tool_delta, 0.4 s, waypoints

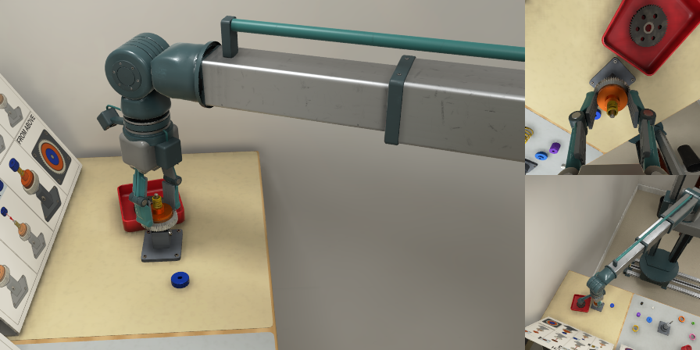R -164 558 781, 0 100 0, 62 0 78, 43. Camera 634, -1 54 84, 100 1 0

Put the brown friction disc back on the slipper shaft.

R500500502500500501515
